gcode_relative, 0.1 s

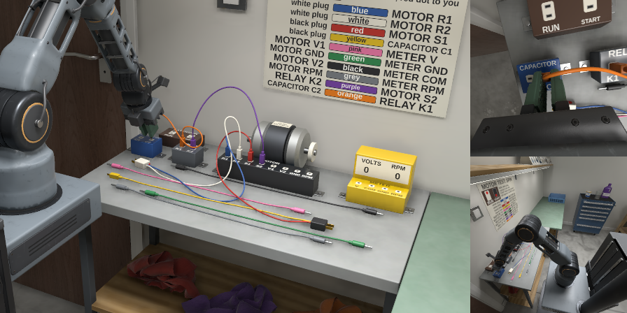R 573 20 879, 44 0 -90, 0 -100 0, 11. Base. Camera -733 -807 1492, 84 36 -41, 41 -91 3

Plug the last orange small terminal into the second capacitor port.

G91 G1 X0.0 Y0.1 Z-1.1 A0.0 B0.0 C0.0 S0.0
